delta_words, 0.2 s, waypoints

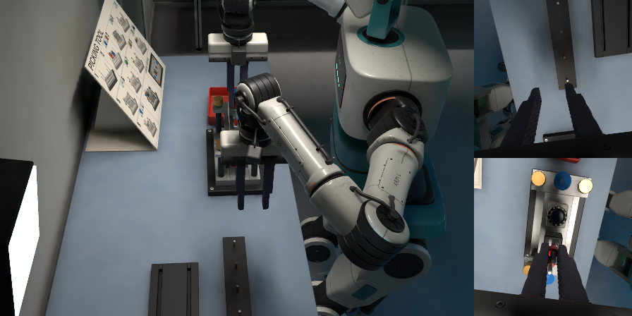R 11 771 1101, 0 100 0, 100 0 6, 14. L 45 802 797, 0 100 0, -100 0 -6, 38. Base. Camera 981, 1 65 76, 100 -2 0

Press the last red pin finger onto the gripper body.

R down 14 away 1 close 14 L right 0 B500500500
